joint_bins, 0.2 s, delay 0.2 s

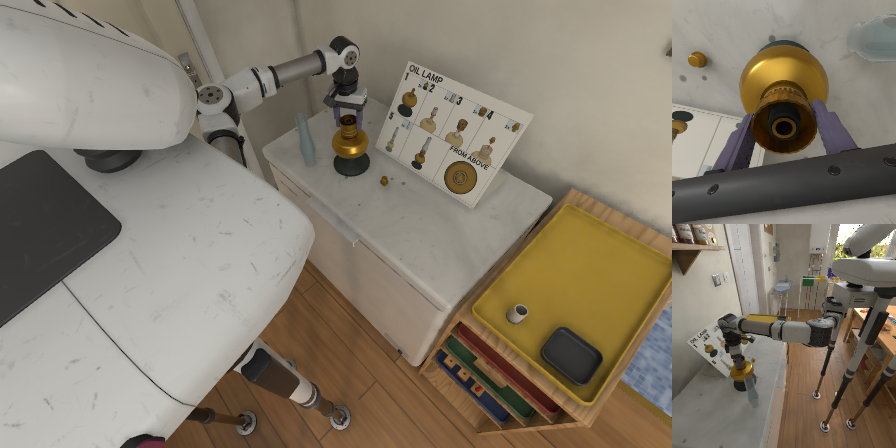R joints -64 104 94 85 76 88 -38, 775 200 173, 0 0 -100, -30 95 0, 59. Torso joints 687. Base. Camera 131 -335 818, 40 42 -82, 62 -78 -9

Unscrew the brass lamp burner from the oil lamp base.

129 133 134 128 122 123 52 108 128 128 128 128
